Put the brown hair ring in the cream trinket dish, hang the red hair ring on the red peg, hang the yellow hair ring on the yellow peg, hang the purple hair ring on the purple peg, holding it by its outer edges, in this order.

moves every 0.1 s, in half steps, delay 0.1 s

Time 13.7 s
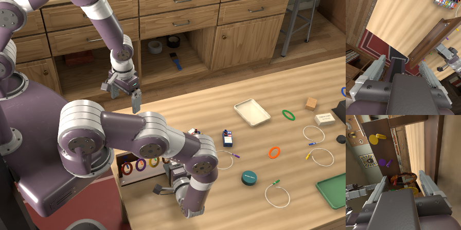C547 R504777455464510593504600491083e523704401 L468732475501600501574500433094e433615467

hold
hold
R497502499
R497504499
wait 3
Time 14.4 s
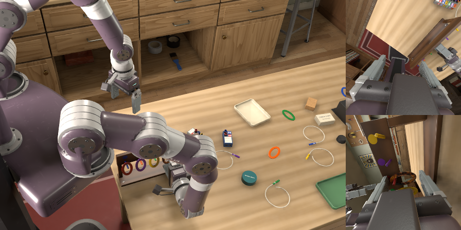C547 R504777455464510593504600491083e523705401 L468732475501600501574500433094e433615467

R498500501500500500483
hold
hold
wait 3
R500494494
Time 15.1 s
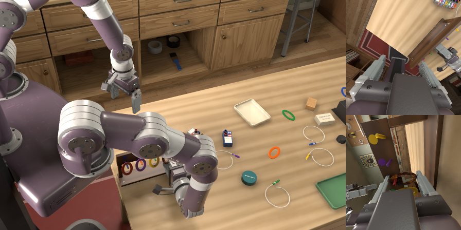C547 R504777455464510593504600491070e523704401 L468732475501600501574500433094e433615467

R503484486
R510484468
R522486450499500498500
R540484444491500495500
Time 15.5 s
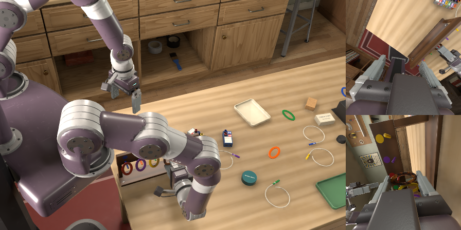C547 R508773447465511593504599489070e525701394 L468732475501600501574500433094e433615467

R555478451482500488500
R568484465475500482500
R577492483469502478500
R585500495468504476500
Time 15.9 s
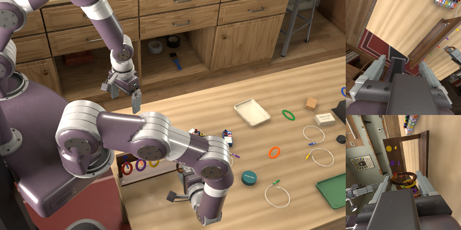C547 R521770441468530590515595473070e529687389 L468732475501600501574500433094e433615467

R589506500468504476500
R597510503468504476500
R601508508467504477500
R606506514467504477500
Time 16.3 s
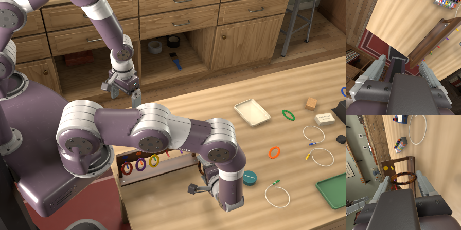C547 R541772442478555581529583452070e531677394 L468732475501600501574500433094e433615467

R605508517467504477500
R602508516467504477500
R596508516467504477500
R585512512467504477500
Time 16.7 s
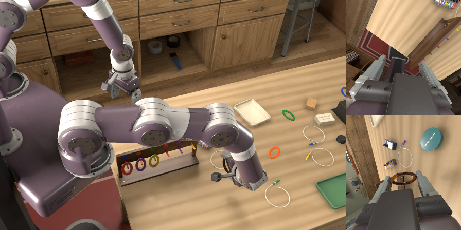C547 R564773445489575565539564433070e531674402 L468732475501600501574500433094e433615467

R577514507467506477500
R571514505468506474500
R564514502471506471500
R556512500474506470500
